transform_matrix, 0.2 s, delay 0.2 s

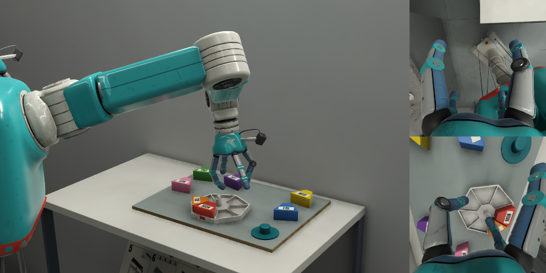R 237 -631 81, -15 -11 -98, -19 98 -8, 47, tips 0 -30 123, 95 0 109, 0 31 123, -93 0 111. L 351 -52 282, 0 0 -100, 0 -100 0, 126, tips 0 73 123, 73 0 123, 0 -73 123, -73 0 123. Base. Camera -1050 -451 621, 95 -8 -31, -9 -100 -3
right matrix: -0.971 -0.188 -0.145 0.237 -0.173 0.979 -0.109 -0.631 0.163 -0.080 -0.983 0.081; gripper: 0.047; thumb: 0.000 -0.030 0.123; index: 0.095 0.000 0.109; middle: 0.000 0.031 0.123; ring: -0.093 0.000 0.111
left matrix: 1.000 0.004 -0.002 0.351 0.004 -1.000 0.005 -0.052 -0.002 -0.005 -1.000 0.282; gripper: 0.126; thumb: 0.000 0.073 0.123; index: 0.073 0.000 0.123; middle: 0.000 -0.073 0.123; ring: -0.073 0.000 0.123
base: 0.000 0.000 0.000

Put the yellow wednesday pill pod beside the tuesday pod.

right matrix: -0.875 -0.473 -0.104 0.240 -0.454 0.876 -0.161 -0.737 0.167 -0.094 -0.981 0.080; ring: -0.096 0.000 0.108
